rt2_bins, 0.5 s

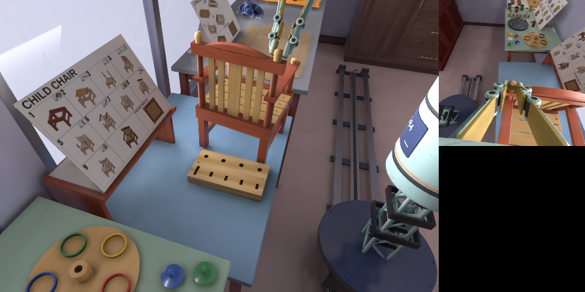R 562 17 485, 9 61 -78, 99 -14 0, 25. Base. Camera 479 778 819, 24 -68 -70, -94 -33 0

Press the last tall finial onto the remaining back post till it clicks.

0 127 128 132 128 128 128 232 128 128 128
